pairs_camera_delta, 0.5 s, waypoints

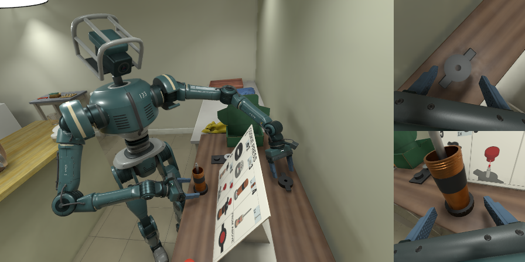R -21 264 865, 87 10 49, 41 42 -81, 93. L 396 189 853, 26 96 11, -92 28 -26, 82. Base. Camera 698, -13 -86 -50

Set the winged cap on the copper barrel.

R: position x=+37 y=+10 z=+26 | L: position x=+14 y=+42 z=+8 rotation rx=+0.1 ry=+0.2 rz=-0.1 | base forward=+0 left=+0 turn_left=+0.0
